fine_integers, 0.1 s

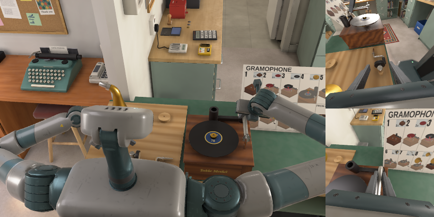R 599 -356 1024, 58 13 -80, 0 -99 -16, 17. L 447 109 944, -3 -74 -67, -100 3 0, 72. Base. Camera -389 -190 1940, 74 13 -66, 12 -99 -6
59941,-35579,102375,-28468,785,-9099,1694,44676,10859,94368,16967,-17499,7486,7186,0,0,0

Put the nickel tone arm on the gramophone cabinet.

59909,-35606,102168,-28479,792,-9075,4395,44708,10842,94346,16982,-17484,7483,7186,-21,-2,0
